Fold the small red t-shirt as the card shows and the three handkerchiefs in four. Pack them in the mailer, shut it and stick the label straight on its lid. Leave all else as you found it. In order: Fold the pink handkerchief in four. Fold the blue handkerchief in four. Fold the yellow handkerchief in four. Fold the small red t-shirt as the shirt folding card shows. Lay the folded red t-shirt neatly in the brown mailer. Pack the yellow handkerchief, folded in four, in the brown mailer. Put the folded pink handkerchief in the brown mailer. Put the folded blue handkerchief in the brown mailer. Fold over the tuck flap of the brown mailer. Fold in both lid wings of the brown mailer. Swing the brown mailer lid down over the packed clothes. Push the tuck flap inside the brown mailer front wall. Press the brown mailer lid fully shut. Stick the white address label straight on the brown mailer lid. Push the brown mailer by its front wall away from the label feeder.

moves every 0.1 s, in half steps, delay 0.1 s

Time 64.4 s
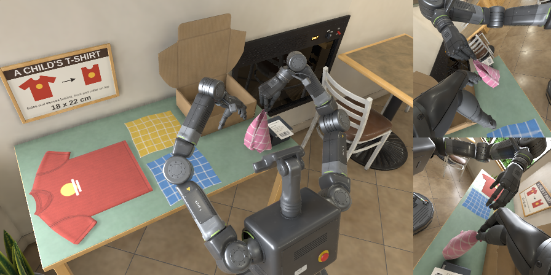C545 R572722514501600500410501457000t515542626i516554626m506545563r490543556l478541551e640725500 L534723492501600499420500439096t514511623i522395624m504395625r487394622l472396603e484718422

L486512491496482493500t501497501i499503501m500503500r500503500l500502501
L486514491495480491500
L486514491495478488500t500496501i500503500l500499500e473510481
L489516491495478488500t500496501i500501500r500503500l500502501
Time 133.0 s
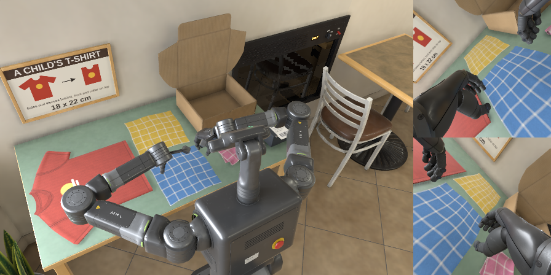C545 R507767493500600500432500574034t515523624i521571625m504571626r487572621l472574609e599717500 L463767468500600500532500405034t515477624i521429625m504428625r487428622l473426609e413722390

hold
hold
R500508497 L504508499
R500520494 L509520498500498500500
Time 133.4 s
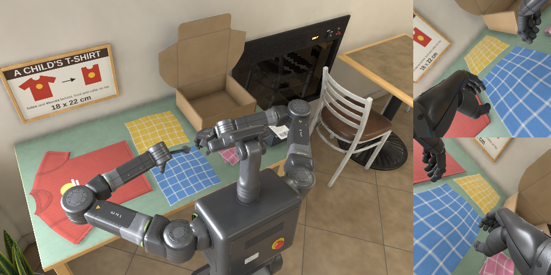C545 R507767493500600500432500574034t515523624i521571625m504571626r487572621l472574609e599717500 L463767468500600500532500405034t515477624i521429625m504428625r487428622l473426609e413723390

R499530493500502500500 L511530498
R499534493 L510534499
R499538493 L507538499500498500500
R500540494500502500500 L504540499
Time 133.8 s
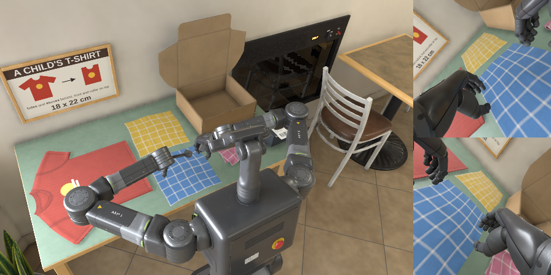C545 R506775492500600500433500574034t515523624i521571625m504571626r487572621l472574609e598722501 L465775468500600500533500406034t515477624i521429625m504428625r487428622l473426609e413727392

R500540497e493516501 L503540497
R500536500 L502536499e501514502
R502530499 L500530497
R502524499 L499522498
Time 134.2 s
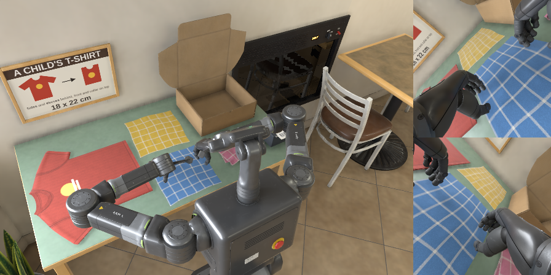C545 R506783492500600500434500575034t515523624i521571625m504571626r487572621l472574609e597725501 L465783468500600500533500406034t515477624i521429625m504428625r487428622l473426609e414731392

R502512499 L500514497
L502504499
R500498497
hold
hold
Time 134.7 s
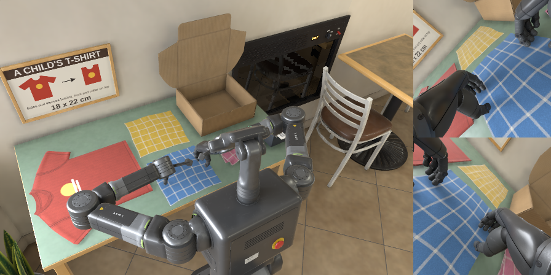C545 R506785492500600500434500575034t515523624i521571625m504571626r487572621l472574609e597727501 L465785468500600500533500406034t515477624i521429625m504428625r487428622l473426609e414732392

hold
hold
R500498500
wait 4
R502500499 L500502497
R502502499 L500504497
R502504499 L502504499
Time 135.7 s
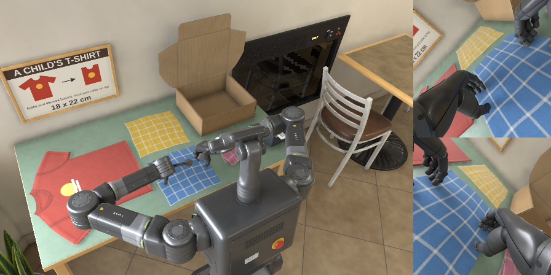C545 R506786492500600500434500575034t515523624i521571625m504571626r487572621l472574609e597727501 L465786467500600500533500406034t515477624i521429625m504428625r487428622l473426609e414732391

R502504499 L502502499
R500504500 L502504499
R502504499 Li500499500
R502504499m501501500
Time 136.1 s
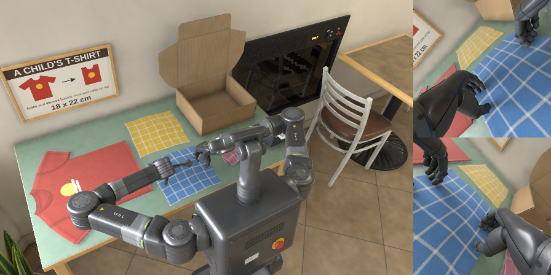C545 R506786492500600500434500575034t514522624i521571625m504571625r487572621l472574609e597727501 L465786468500600500534500406033t515477624i521429625m504428625r487428622l473426609e414733392

Rt501500500
Lt501501500
hold
Ri499500500
Li500498500
Rt501504500i500496500m500496500r500495500l500495500 Lt500496500i500504500m500504500r500505500l500505500
R502502499
Ri500495500m500496500r500495500l500495500 Lm500504500r500505500l500505500
